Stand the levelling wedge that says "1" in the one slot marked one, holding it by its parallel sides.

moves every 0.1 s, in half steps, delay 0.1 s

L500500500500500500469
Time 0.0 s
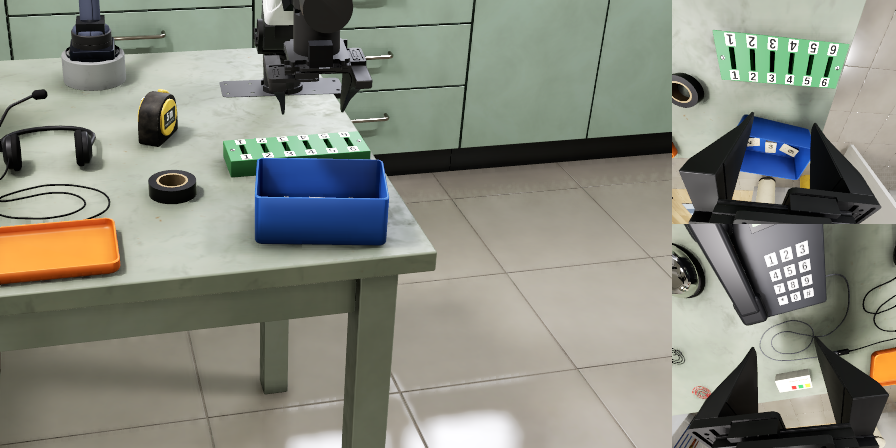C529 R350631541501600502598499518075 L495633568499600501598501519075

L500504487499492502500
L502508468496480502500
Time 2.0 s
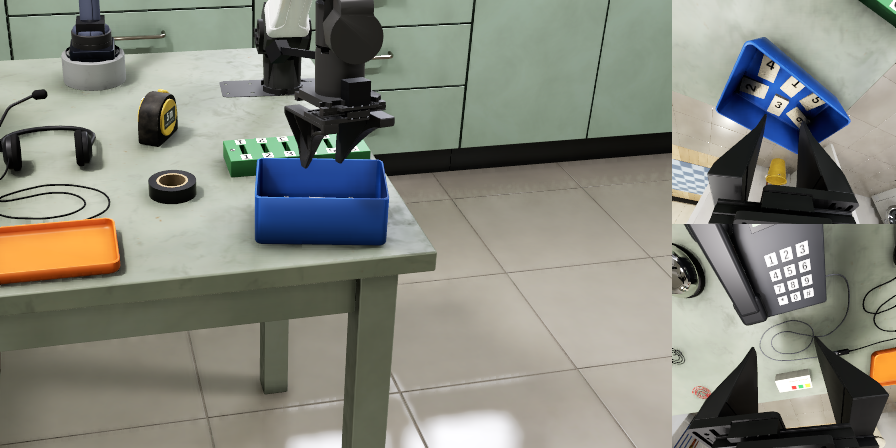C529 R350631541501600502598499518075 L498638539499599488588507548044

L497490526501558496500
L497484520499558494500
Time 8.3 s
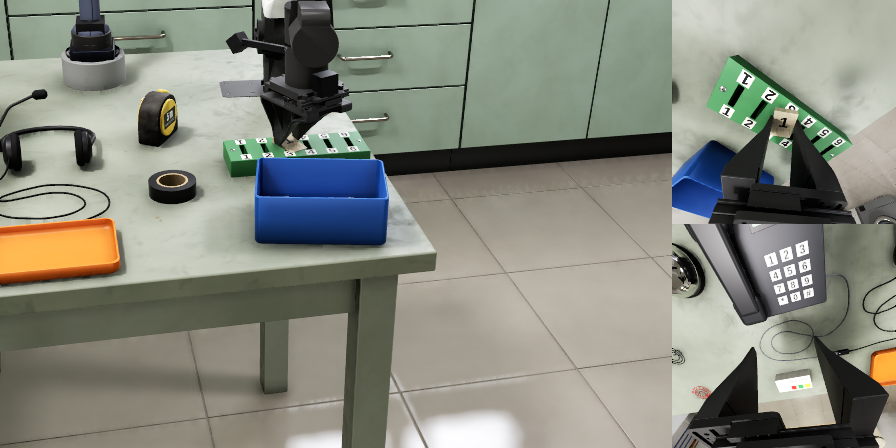C529 R350631541501600502598499518075 L486650582499600499573502569040

hold
L505496497495498496508
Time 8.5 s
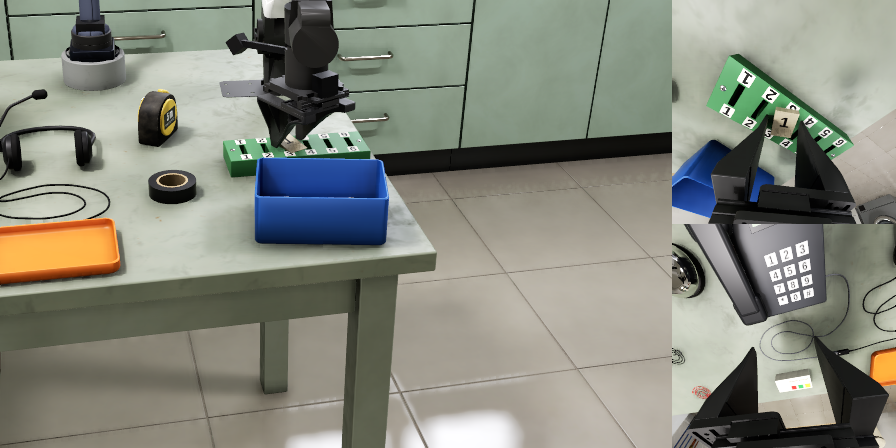C529 R350631541501600502598499518075 L486651582499600499573502569040

L508492493489496488500
L510490487479496481500
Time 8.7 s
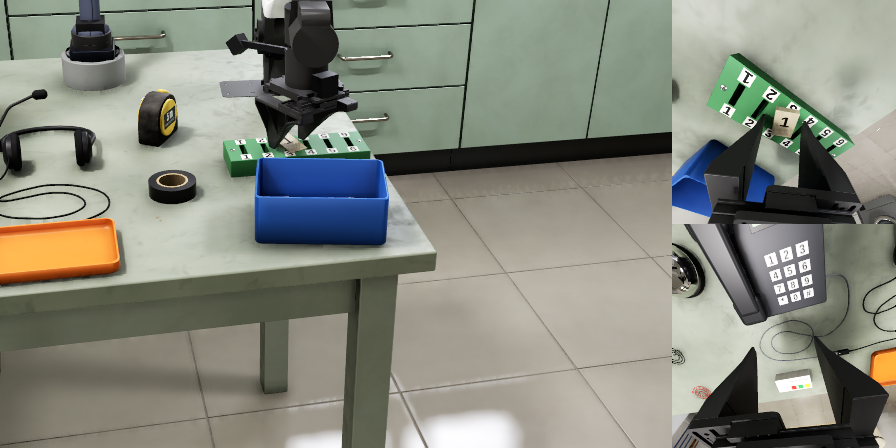C529 R350631541501600502598499518075 L486651582499600498573502569048

L511486486470494471500
L510484485461494466500
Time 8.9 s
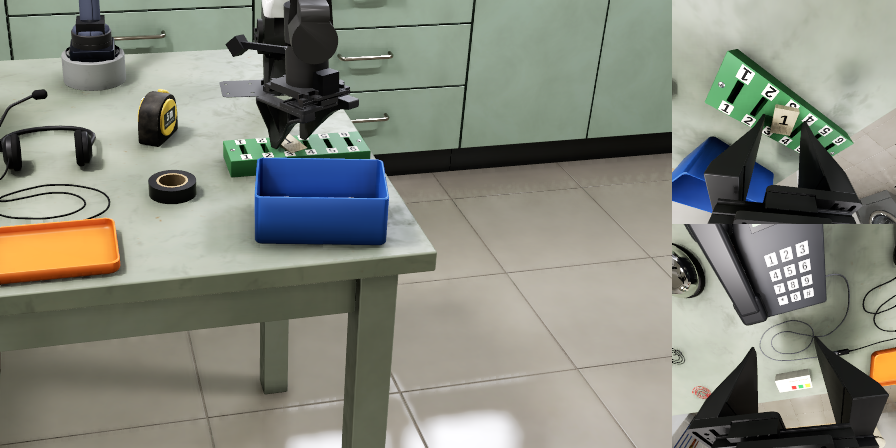C529 R350631541501600502598499518075 L486650582504600493572502569048

L510484485457494464500
L510488485456494462500
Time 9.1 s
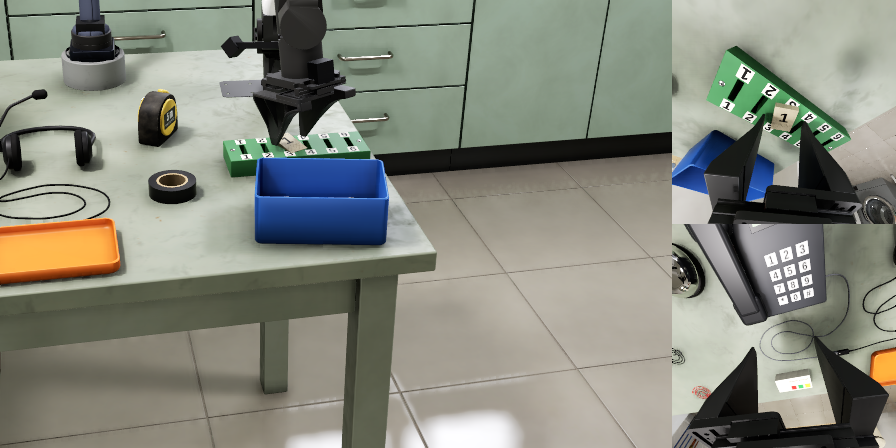C529 R350631541501600502598499518075 L486649582511598485573502569048

L512490484454492461500
L512490484454492461500
